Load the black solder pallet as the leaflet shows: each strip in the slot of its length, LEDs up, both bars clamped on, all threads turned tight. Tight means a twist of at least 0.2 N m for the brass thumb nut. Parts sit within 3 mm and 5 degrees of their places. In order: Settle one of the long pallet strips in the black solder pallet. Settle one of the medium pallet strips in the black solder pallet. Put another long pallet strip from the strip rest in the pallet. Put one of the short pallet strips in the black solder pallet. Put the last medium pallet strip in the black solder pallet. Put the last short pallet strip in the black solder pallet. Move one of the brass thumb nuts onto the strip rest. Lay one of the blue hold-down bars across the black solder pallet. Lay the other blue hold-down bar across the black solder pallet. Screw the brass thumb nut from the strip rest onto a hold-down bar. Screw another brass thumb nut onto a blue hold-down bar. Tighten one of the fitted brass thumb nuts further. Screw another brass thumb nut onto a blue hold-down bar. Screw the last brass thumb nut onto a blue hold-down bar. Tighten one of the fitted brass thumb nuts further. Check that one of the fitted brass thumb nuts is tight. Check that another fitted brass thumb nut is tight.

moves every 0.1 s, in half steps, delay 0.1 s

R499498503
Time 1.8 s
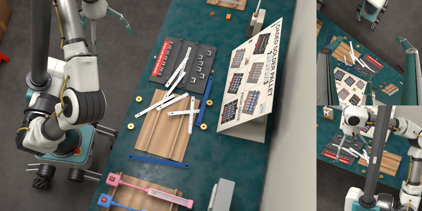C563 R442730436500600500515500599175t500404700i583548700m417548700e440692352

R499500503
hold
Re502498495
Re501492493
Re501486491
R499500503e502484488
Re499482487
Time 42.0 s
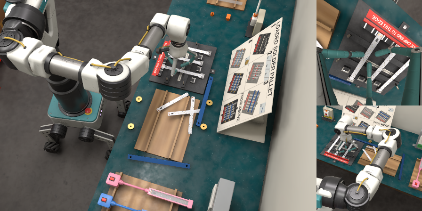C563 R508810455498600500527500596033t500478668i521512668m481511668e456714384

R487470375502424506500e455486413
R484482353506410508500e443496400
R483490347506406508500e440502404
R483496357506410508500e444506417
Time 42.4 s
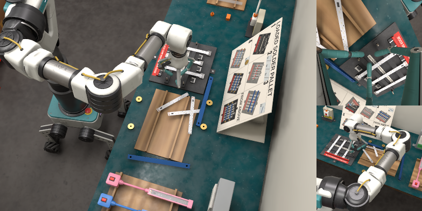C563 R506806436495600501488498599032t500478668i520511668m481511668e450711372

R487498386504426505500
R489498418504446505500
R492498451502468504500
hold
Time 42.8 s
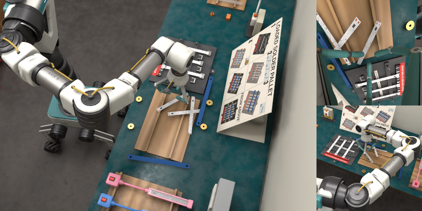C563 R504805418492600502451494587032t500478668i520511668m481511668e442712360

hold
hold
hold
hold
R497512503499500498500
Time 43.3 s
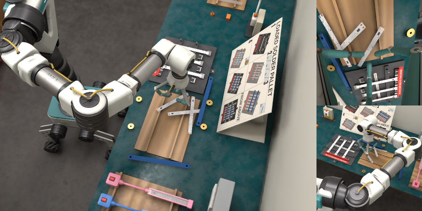C563 R504805416491600501448494585032t500478668i520511668m481511668e440712359

R497526503
R494538502499498498500
R494542502
R494538502
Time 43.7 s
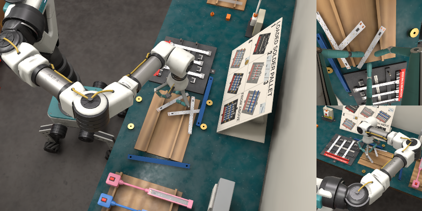C563 R504809416491600501447494585032t500478668i520511668m481511668e441714359

R494530502
hold
hold
hold
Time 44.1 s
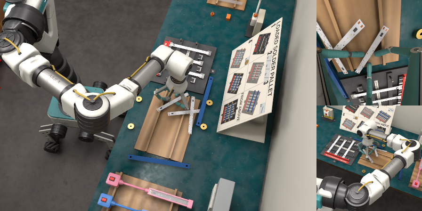C563 R503814416492600501447495585032t500478668i520511668m481511668e441717359

hold
Rt500503500i497499500m503498500
Rt500505500i495498500m505497500
R499498503t500505500i495497500
Rt500505500i495497500m505497500
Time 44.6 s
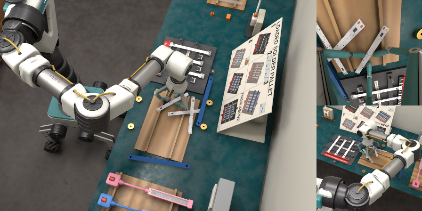C563 R503815416492600501447495585024t500482668i516510668m484509668e441717359

Rt500505500i495497500m505497500
Rt500500499i495497500
Rt500499500i495497500m504497500
Rt500499500i495497500m504497500
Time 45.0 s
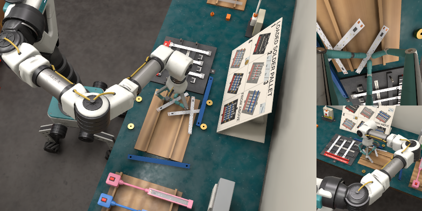C563 R503814416492600501447495585014t500485667i510507668m489507668e441717359

R498500501i495497499m504497499
Ri496496499m505497499
Ri496496500m505497500
Ri496496500m504496500
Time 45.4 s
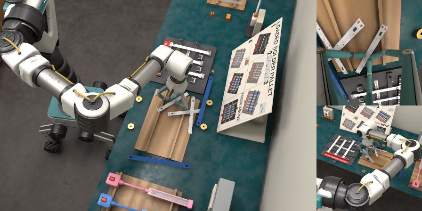C563 R503814416492600501447495585009t500483668i506505668m493505668e441717359

Ri499498499m501498499
Rt500504498i496497496m504497496
hold
hold
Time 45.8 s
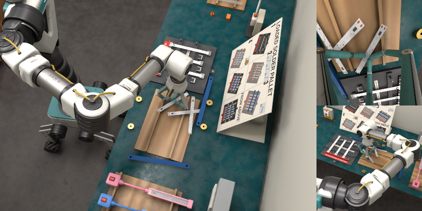C563 R503814416492600501447495584008t500484667i505504668m495505668e441717359

hold
R498484501
R500464504500504500500e501478502
R503442523499518498500
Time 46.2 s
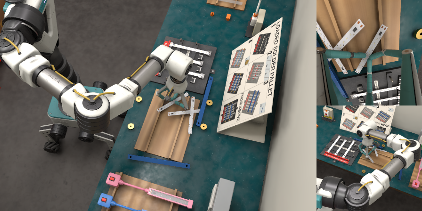C563 R503814416492600501447495585007t500484667i505504667m495504667e441717359

R508430549496540495500
R516442589493574494500
R521464623492602492500e549478570
R527490641494618490500e559490588
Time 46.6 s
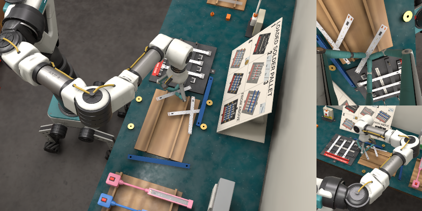C563 R505805424494600501470498595007t500483667i505504667m495504667e443711361

R526508639495616489500e554498588
R518526605498588490500
R510536565500556494500
R504530531
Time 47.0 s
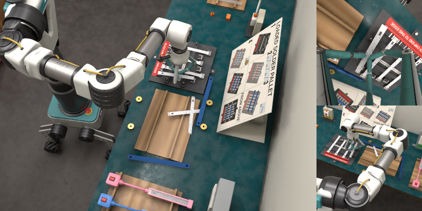C563 R509806444499600499526501597007t500483667i505504667m495504667e452710375

hold
hold
R499500503502502499500
hold
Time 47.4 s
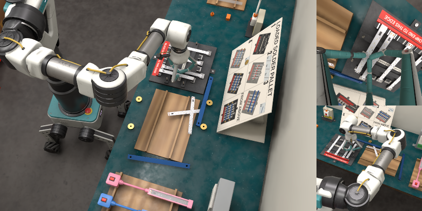C563 R510809446500600499534500594007t500483667i505504667m495504667e453712378

hold
R499506503
R497516503499498498500
R497520503
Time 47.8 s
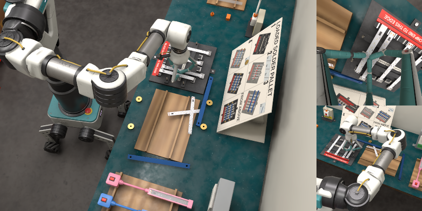C563 R510810446501600500534500594007t500483667i505504667m495504667e453713377

R497518503
R498510501
hold
hold
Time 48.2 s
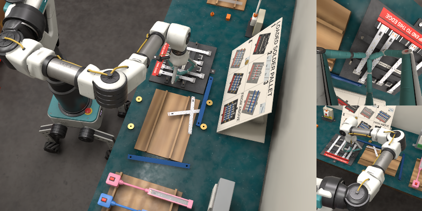C563 R510813446501600500533500594007t500483667i505504667m495504667e453714378

hold
hold
Ri497498498m502498498
Rt500500499i504501499m496501499
Rt500497500i510505500m490505500
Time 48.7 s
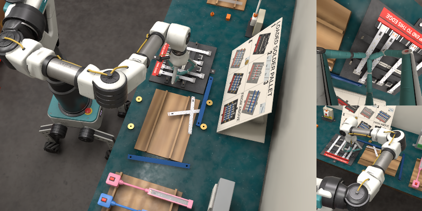C563 R510813446501600500533500594007t500484667i505504667m494504667e453714378

Rt500495501i513506501m488506501
Rt500495501i509505501
hold
Rt500499500
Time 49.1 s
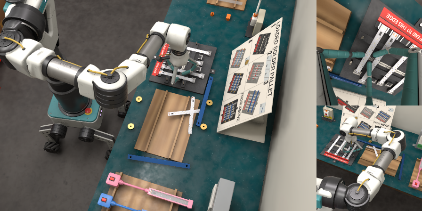C563 R510813446501600500533500594027t500479668i517509667m483510667e453715378

Rt500501500
hold
Ri501502501
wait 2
R499480503t500498500i502503501m498501500
R502462499499504503500i502504501
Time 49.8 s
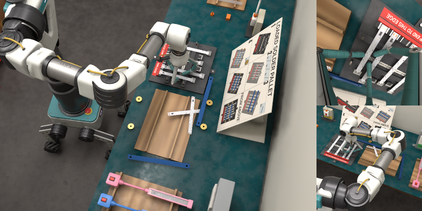C563 R510813446501600500533500594029t500479667i518509667m482510668e453715378

R511448476500528504500i503504501
R522448445499558509500i502502500e489474483
R534462412499588513500i500499499e486482478
R543476391498608516500i499498499e490492482
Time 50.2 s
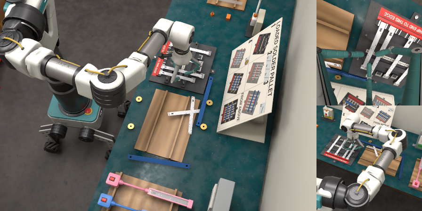C563 R512806441498600500550501587034t500477668i521513668m480511668e452712376

R549488380494620518500e493502488
R549494375493624518500e498506496
R545498381490618517500
R542498393487608516500
